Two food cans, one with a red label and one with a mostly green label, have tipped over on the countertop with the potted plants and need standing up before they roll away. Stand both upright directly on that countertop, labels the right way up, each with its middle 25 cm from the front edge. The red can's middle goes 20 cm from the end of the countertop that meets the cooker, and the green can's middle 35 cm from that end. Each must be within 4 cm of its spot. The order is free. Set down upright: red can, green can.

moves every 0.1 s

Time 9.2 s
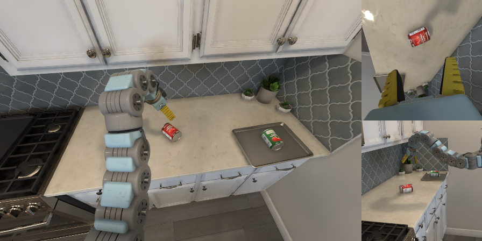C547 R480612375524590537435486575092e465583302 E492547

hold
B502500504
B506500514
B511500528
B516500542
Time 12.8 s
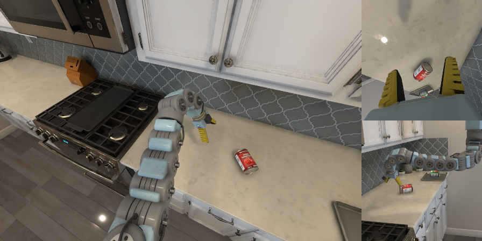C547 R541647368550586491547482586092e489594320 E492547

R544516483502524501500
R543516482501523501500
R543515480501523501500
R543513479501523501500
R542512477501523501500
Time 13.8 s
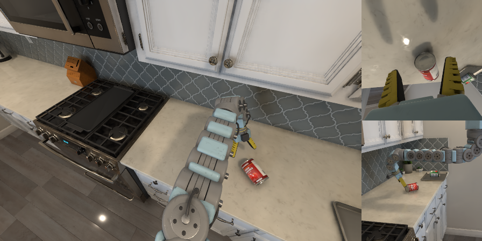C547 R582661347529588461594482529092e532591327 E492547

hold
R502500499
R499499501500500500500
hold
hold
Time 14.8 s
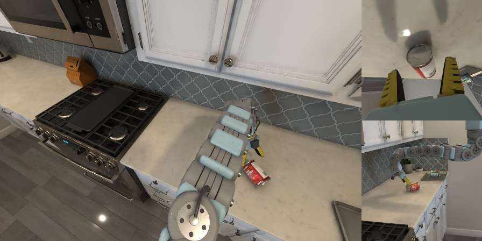C547 R589662335526584453591495541092e540584325 E492547

R511526478497497501500
R508527484
R507523488500500500500
R504517491
R503511494
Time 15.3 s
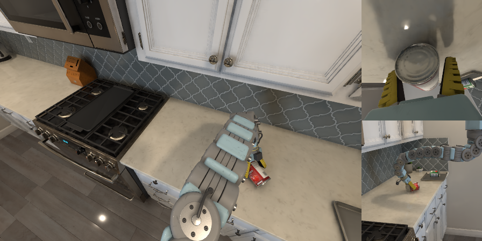C547 R593675327526583451590497543092e544591322 E492547

R502505498
hold
R499500501500500500473
hold
hold
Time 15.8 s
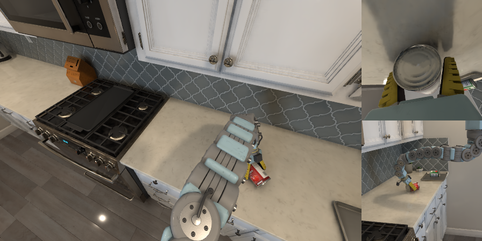C547 R593676326526583451590497543083e545592321 E492547

hold
R500500500
hold
hold
hold
R499486499e496487498
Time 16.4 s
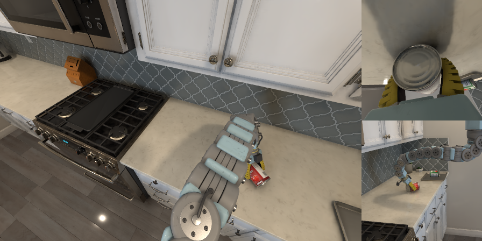C547 R594676326526583451590497543071e545592321 E492547

R497472500501500499500e487484496
R492462508502502496500e477483498
R487460516502504492500
R481472526503506488500
R478485535505506485500
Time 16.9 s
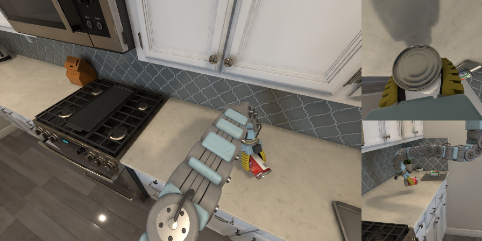C547 R588660332532582453591485538071e533585322 E492547

R474493536506506484500
R473496536508505485500
R470496537510504486500
R468496536511503486500
R465497536513501488500e461488507
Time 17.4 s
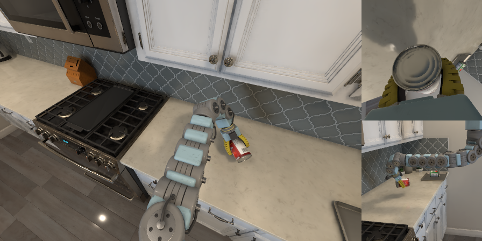C547 R572657352551578463586455524071e512599326 E492547

R463497534515500489500e459486502
R457495536518499491500e456501494
R456498531517498493500e459517489
R462500526517498495500e466521485
R461498525518497497500e469519483
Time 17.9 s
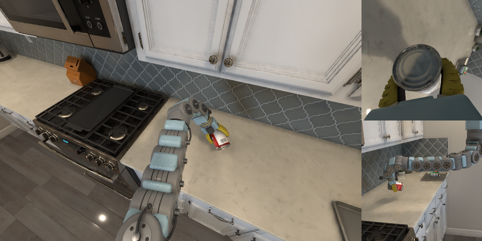C547 R553657367562577484578439510071e492602323 E492547

R460499521517497499500
R463499517517497501500
R469500514515497502500
R473499511513498502500
R475501509512498502500e498518483
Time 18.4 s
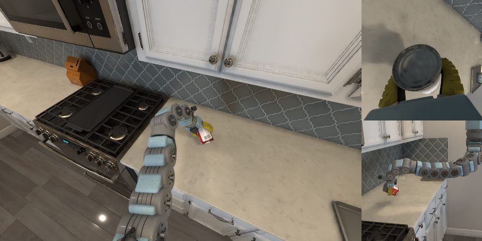C547 R532657377561578513579439493071e482610313 E492547

R472501509514498504500e503518478
R470501508515497505500e503513475
R473499507514498505500e506510479
R478498506512499504500e515514485
R481500506511499505500e523516489
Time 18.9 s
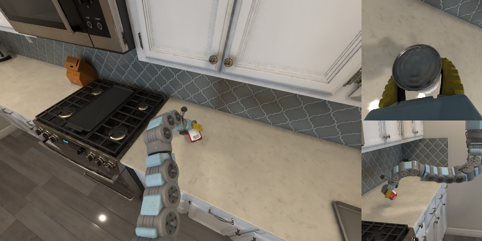C547 R517657381554576536584449481071e485619302 E492547

R477502505512498506500e525516488
R473502504514498508500e526515488
R472503503514499508500e523519489
R474503503514499509500
R474502503515499510500
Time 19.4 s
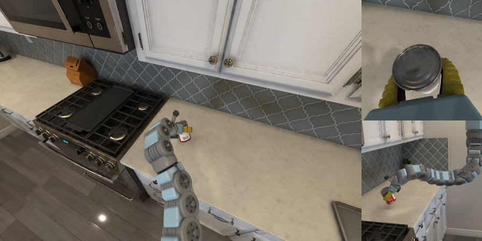C547 R502659383543570556590466473071e496628296 E492547

R475502502515499510500
R475502501515500510500
R475501501515500511500
R478500501513500510500e496530491
R484500500509500508500
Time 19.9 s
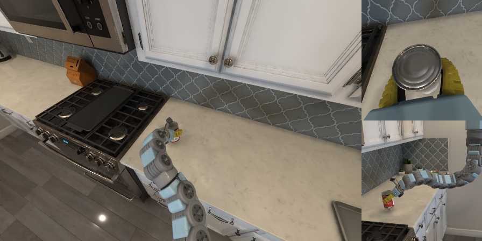C547 R488661383531560574594492468071e499640290 E492547

R489497501507500506500
R494499501505501503500
R497500500
R498499501501500501500
hold
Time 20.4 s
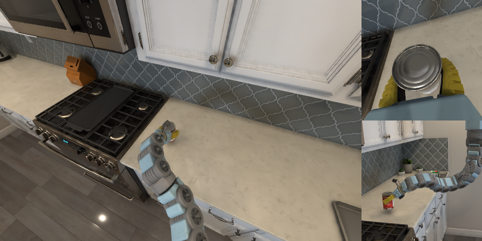C547 R484660383527556579594500467071e498644288 E492547

hold
R500498500
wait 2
R501498501
hold
R500498500
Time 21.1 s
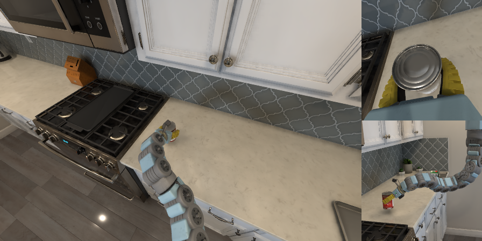C547 R484660383527556579594501467071e498643289 E492547

hold
hold
R500508501499500500500
R500516502498500500500
R499517501
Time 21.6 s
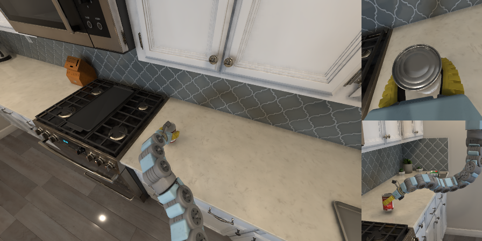C547 R484664384527557578594500467071e497645288 E492547

R499512500
R499508500
R500504500
hold
hold
